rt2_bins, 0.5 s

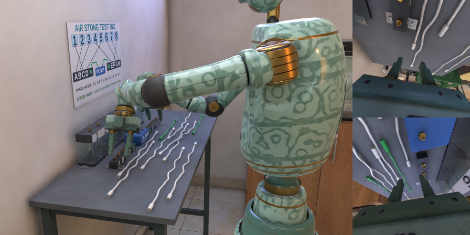R 547 -251 883, 0 -49 -87, 100 1 0, 42. L 545 180 884, 0 50 -87, -100 0 0, 45. Base. Camera 125 1140 1304, 22 -94 -28, -97 -23 0

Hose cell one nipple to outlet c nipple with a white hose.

0 128 128 123 128 128 128 158 128 128 123 128 128 128 151 128 128 128
